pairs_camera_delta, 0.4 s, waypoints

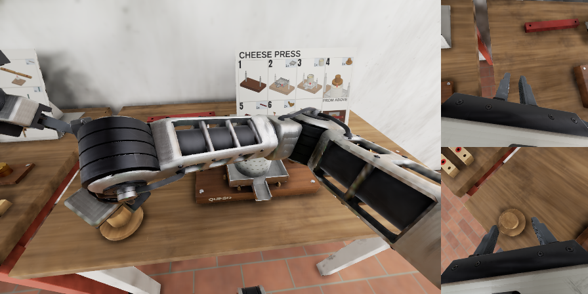R -199 98 317, -49 43 76, 47 -60 64, 70. L -378 -46 396, 13 22 97, 97 15 -17, 20. Base. Head -6 43. Camera 390, 0 -74 -68

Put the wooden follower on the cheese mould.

R: position x=-16 y=+13 z=+3 rotation rx=+0.5 ry=-2.8 rz=+0.1 | L: position x=+0 y=+0 z=+0 | base forward=+0 left=+0 turn_left=+0.0
